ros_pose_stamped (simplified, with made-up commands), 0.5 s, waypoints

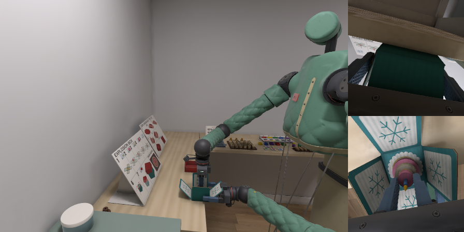R 647 118 916, 1 0 -100, -1 -100 0, 26. L 625 118 881, 100 -1 0, 1 100 0, 110. Base. Camera 697 942 1457, 11 -97 -20, -99 -12 0
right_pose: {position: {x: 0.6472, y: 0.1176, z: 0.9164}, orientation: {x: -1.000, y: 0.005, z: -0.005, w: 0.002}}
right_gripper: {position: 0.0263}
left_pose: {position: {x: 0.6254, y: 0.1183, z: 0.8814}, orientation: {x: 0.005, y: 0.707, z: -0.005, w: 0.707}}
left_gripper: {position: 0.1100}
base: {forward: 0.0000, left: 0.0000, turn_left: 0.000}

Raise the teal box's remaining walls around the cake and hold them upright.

right_pose: {position: {x: 0.6471, y: 0.1169, z: 0.9128}, orientation: {x: -1.000, y: 0.006, z: -0.001, w: 0.001}}
right_gripper: {position: 0.0157}
left_pose: {position: {x: 0.6697, y: 0.1178, z: 0.8846}, orientation: {x: 0.005, y: 0.707, z: -0.005, w: 0.708}}
